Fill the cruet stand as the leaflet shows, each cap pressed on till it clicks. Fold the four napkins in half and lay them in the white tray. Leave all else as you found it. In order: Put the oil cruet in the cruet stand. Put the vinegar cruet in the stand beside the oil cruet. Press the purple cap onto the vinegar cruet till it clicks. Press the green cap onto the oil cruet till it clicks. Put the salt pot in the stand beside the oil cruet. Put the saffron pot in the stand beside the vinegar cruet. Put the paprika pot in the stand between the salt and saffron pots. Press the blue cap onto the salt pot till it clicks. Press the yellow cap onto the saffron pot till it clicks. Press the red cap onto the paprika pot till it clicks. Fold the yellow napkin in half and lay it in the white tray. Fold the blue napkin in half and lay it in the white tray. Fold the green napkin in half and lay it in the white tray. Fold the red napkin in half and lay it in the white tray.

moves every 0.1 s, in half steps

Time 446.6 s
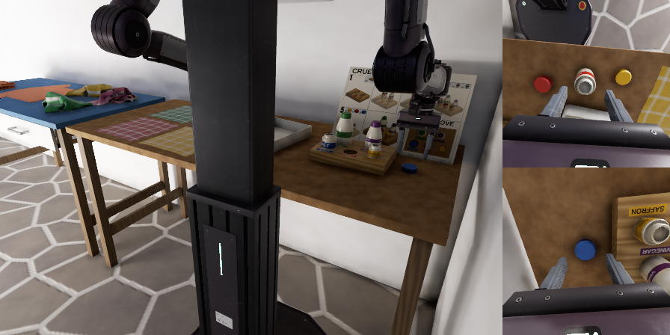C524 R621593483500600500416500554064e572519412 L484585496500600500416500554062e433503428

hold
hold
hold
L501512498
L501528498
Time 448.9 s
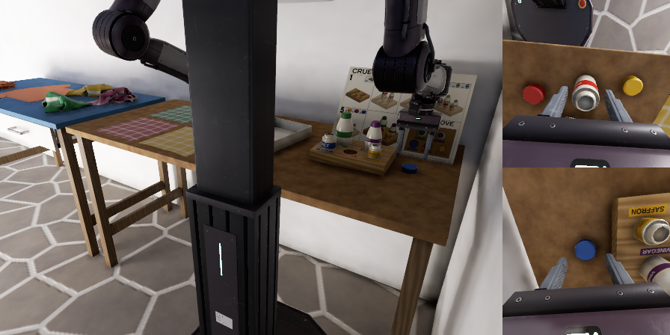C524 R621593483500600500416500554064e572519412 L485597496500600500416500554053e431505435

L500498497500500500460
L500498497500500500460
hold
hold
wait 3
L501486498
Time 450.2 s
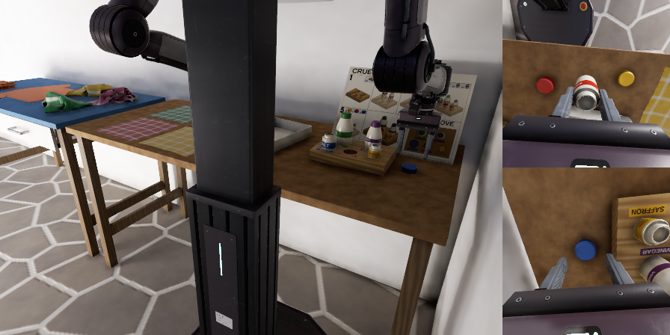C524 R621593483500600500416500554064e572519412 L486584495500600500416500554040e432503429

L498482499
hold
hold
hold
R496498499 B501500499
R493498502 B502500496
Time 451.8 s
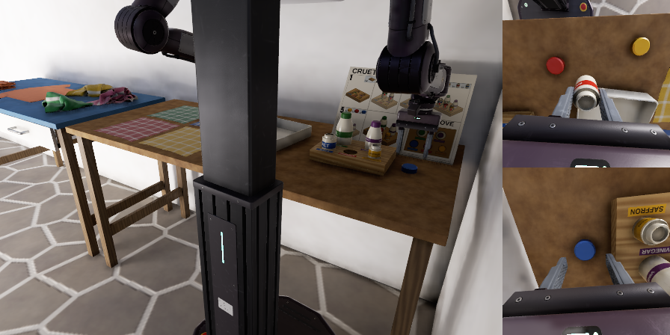C524 R621593484500600499416500554064e573519411 L500583505500600500424500565040e439502443

R470500516502490501500 B510500478
R470498514502490501500 B510500478
R470498514500492500500 B510500479
R473498514500492500500 B510500480
R477498512500492500500 B509500482
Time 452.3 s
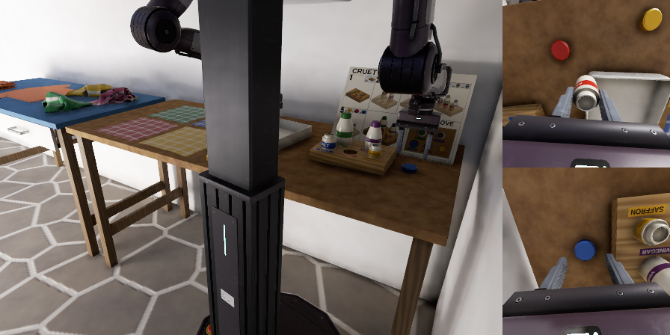C524 R621592483500600500416500554064e574519410 L510583510500600500429500571040e444502453

R478498511500494500500 B507500484
R481498510500496500500 B506500486
R483498507500496500500 B506500488
R487498504500496500500 B504500491
R492500503 B503500494
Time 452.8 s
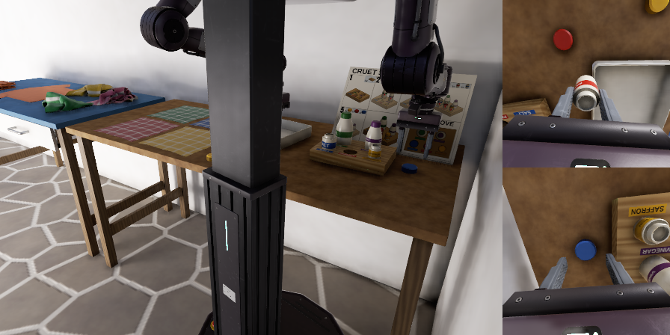C524 R621592483500600499416500554064e575519410 L515583512500600500433500574040e447502459

R495500502 B502500496
hold
hold
R499498497
hold
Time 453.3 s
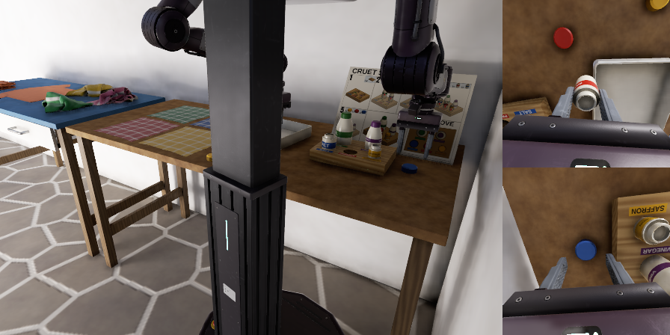C524 R621592483500600499416500555064e575519410 L516583512500600500433500574040e448502460

hold
hold
L515496487500498500500
L532496475500496500500
L549496463500492500500
L563498453501490498500
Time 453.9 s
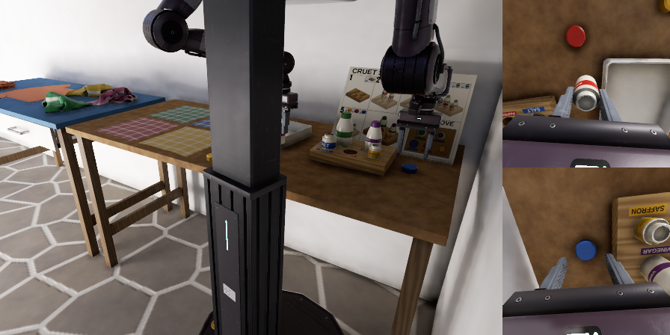C524 R621592483500600499416500555064e575519410 L523582507500600500430500572040e446504467

L567498448501490498500
L568498451500490500500
L570498452498490499500
L573496455498490499500
L575496459500490500500
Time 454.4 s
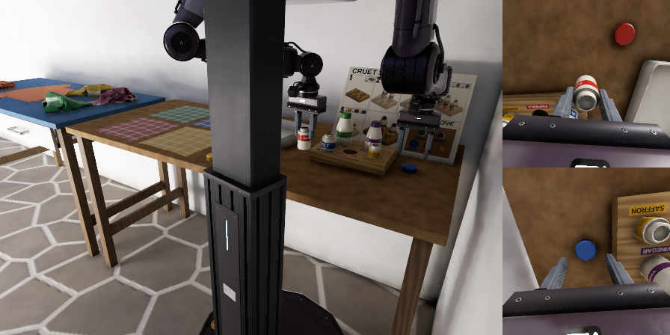C524 R621593483500600499416500555064e575519410 L542582494500600500423500564040e454512483

L577498464501490498500
L578498467499490497500
L579498469498490499500
L577498484500490500500
L573498500500492500500
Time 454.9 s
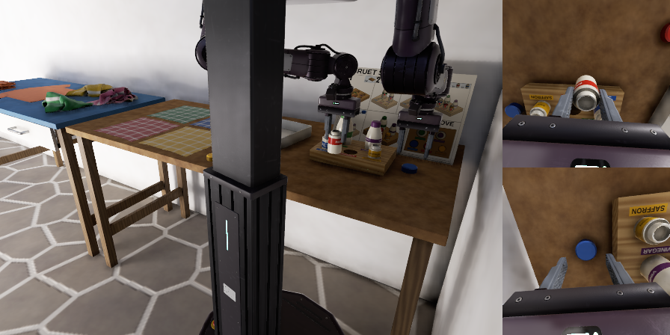C524 R621593483500600499416500555064e575519410 L565582487500600500417500556040e475519488

L559500520
L545500540
L537500549
L530500548
L517504530
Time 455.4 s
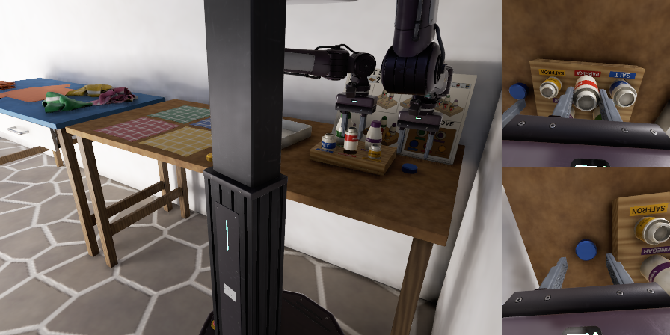C524 R621593483500600499416500555064e575519410 L578583497500600500416500555040e489520487

L504506511
L499504502
hold
hold
hold
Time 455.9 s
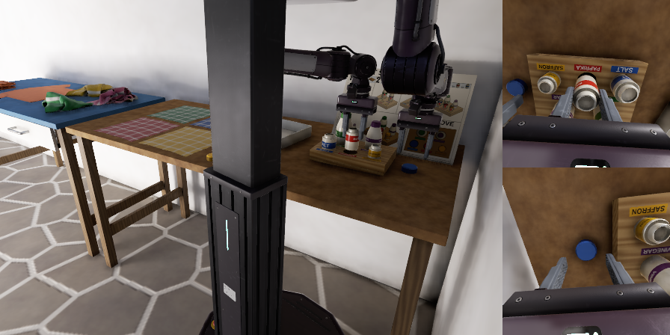C524 R621593483500600499416500555064e575519409 L579584498500600500417500555040e489520487

L497502501
L496506500
L496508500
L496510500
hold
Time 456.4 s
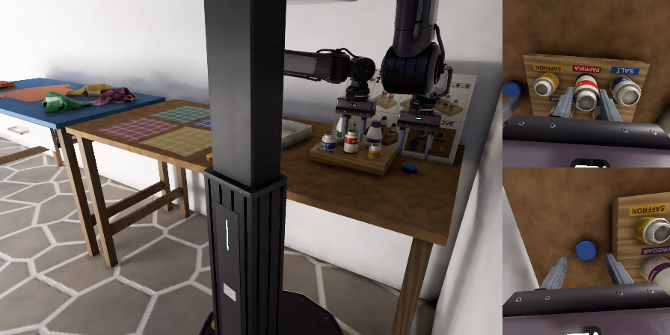C524 R621593483500600499416500555064e575519410 L578586498500600500417500555040e489520487

hold
hold
L500500500
hold
L499504497
L498508499
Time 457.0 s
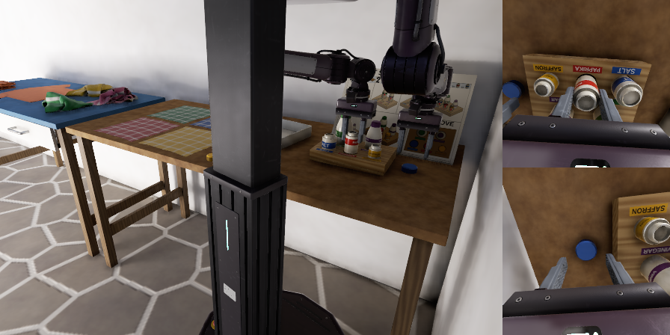C524 R621593483500600499416500555064e575519410 L579587498500600500417500555040e490520487

L498510499
L498510499
L498506499
hold
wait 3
L496500500
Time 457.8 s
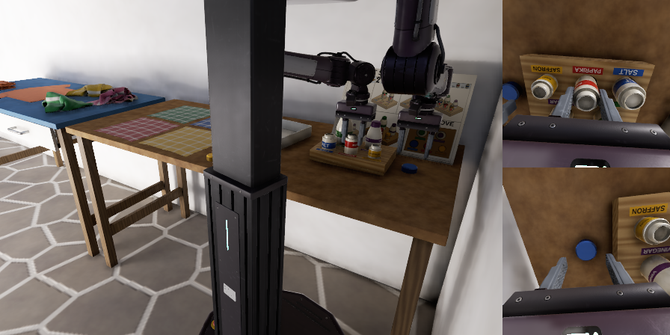C524 R621593483500600499416500555064e575519410 L579589498500600500417500555040e490520487

hold
hold
hold
L498506499
L498512499
L498514499
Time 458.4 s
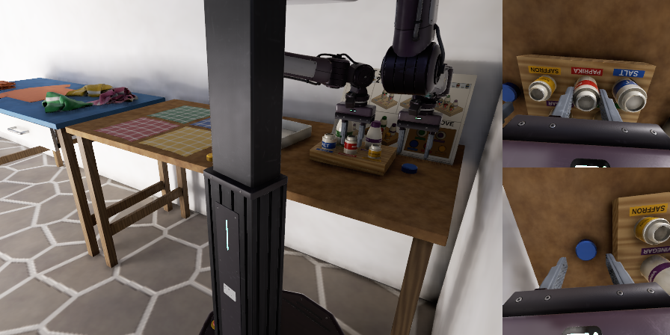C524 R621593483500600499416500555064e575519410 L579591498500600500417500555040e490520487

L498514499
L498512499
L498506499
L498502499
hold
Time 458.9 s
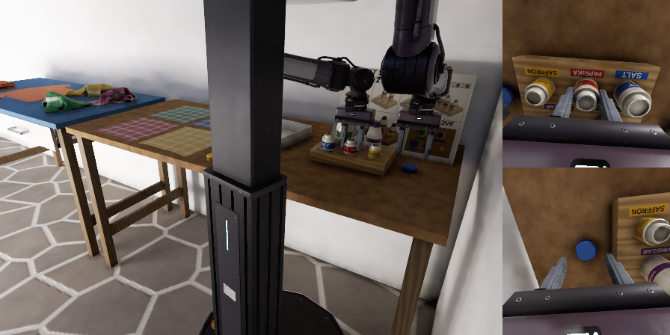C524 R621593483500600499416500555064e575519410 L579593498500600500416500555040e491520488

hold
L498500499500500500514
L498498499
hold
hold
hold
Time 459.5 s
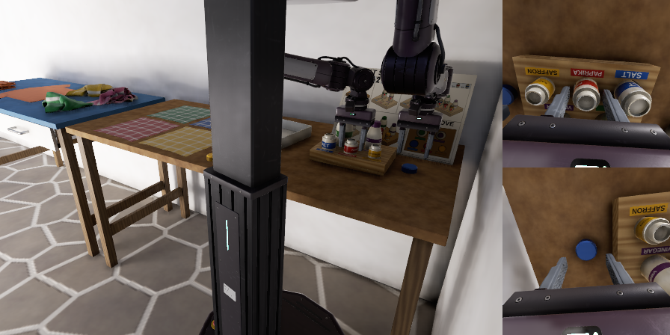C524 R621593483500600499416500555064e575519410 L579593498500600500416500555054e491520488

hold
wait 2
L497476501
L497454501
L498448499501498498500
L498454499
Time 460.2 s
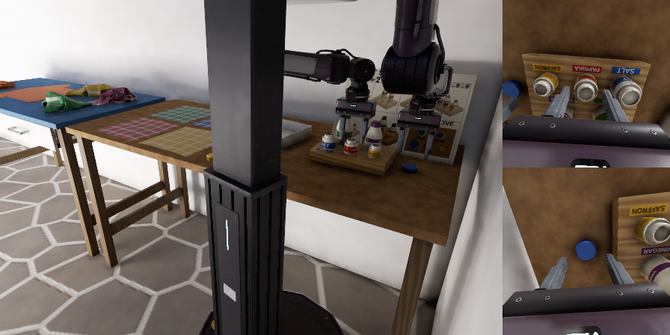C524 R621593483500600499416500555064e575519410 L579585498500600500416500554054e489520487

L498472499
L498490499
hold
hold
hold
R498500499500500500493 L488498483
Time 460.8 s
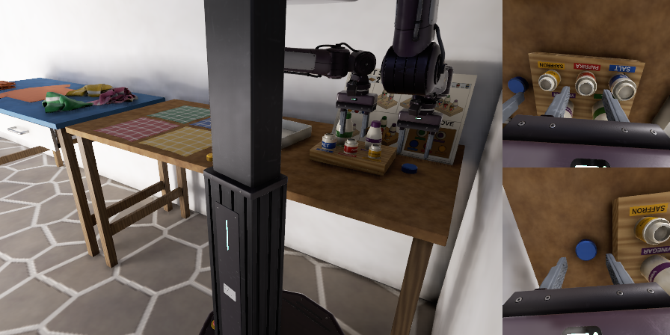C524 R621593483500600499416500555064e575519410 L579582498500600500416500554054e488520487

R496504498 L474498466
R496508498 L457500451
R497510496501500498500 L443500448
R499510497 L428502465
R498508499 L418502487
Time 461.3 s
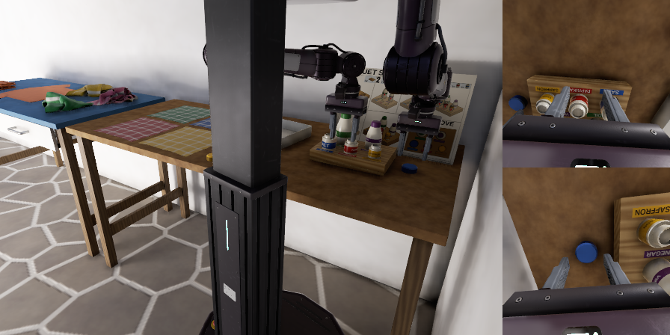C524 R621595483500600500416500555057e576519409 L566582487501600500416500554054e475519488

R499506502 L414500503
R500506500 L413500511
R498506499 L413502511
R498506499 L413502509
R499506497 L415500510
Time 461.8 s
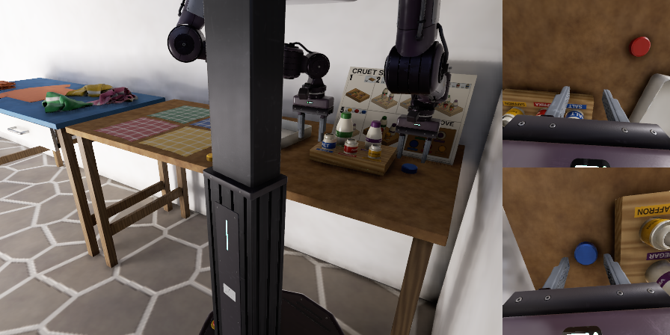C524 R621597483500600499416500555057e576519409 L542582490501600500416501554054e453511486

R499506497 L414500512
R498508499 L413502511
R498508499 L414504512e440448473
R498506499 L415504515e447446468
R498506499 L416504517
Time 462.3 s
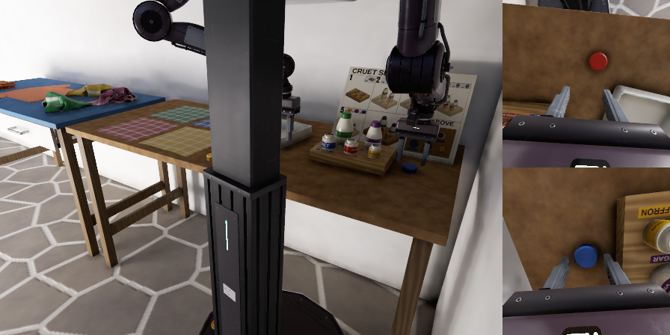C524 R621600483500600499416501555057e577519410 L518583494501600500416501554054e434497478

R501506498 L415504519
R501506498 L415506519
R498506499 L415506519
R498508499 L417504520
R501506498 L417504520e486460473
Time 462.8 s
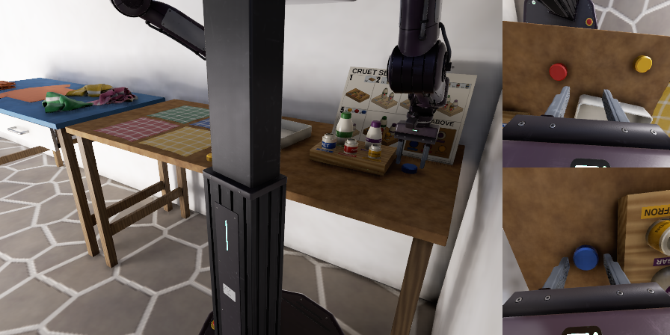C524 R621602483500600499416500555057e578519410 L495584499501600500416501554054e428482462

R501506498 L420506519e492468474
L439504517e532490429
R498502499 L456502508e548504419
R501504498502500501500 L466502501e533502449
L467502504e520500472
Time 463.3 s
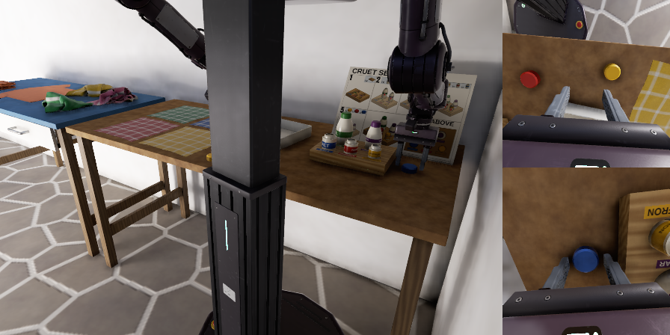C524 R621603483500600500416500555057e579519410 L479585503501600500416501554054e433479448

R498502499 L462504510e518504480
R498504499 L447516514e515508487
R498506499 L438528514e518514491
L455534511e523522493
R499502497 L480534506e515522501
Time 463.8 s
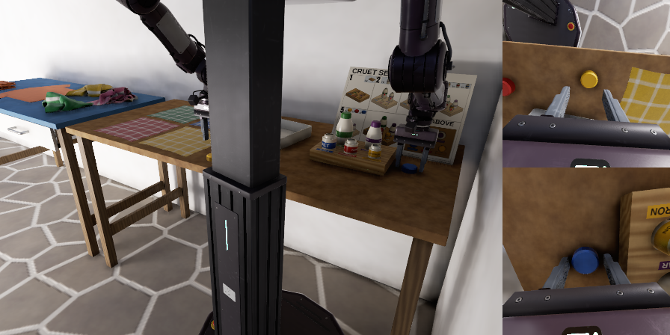C524 R621604483500600500416500555057e579519411 L466591507501600500416501554054e439482444

L493520501e505512504
hold
R499500497
hold
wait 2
L502500496
